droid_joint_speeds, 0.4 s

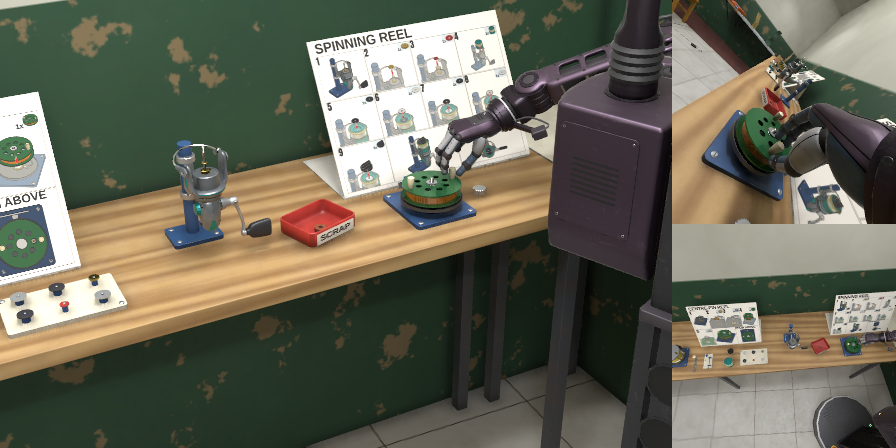R joints 93 73 -117 103 151 -23 -84, 482 -216 831, 27 28 -92, 44 82 37, 20, tips 13 23 104, 21 58 105, 5 54 105, -9 34 53, -18 34 48. Torso joints 566. Base. Camera -499 1139 1620, 60 -64 -48, -74 -68 -2

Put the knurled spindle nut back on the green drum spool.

[0.12, 0.03, -0.05, 0.04, -0.09, -0.03, 0.13, 0.66, 0.000, 0.000, 0.000, -0.002, -0.003, 0.001, 0.000, 0.000, 0.000, 0.000, 0.000, 0.003, 0.000, 0.000, 0.000, 0.000, 0.000, 0.000, 0.000]
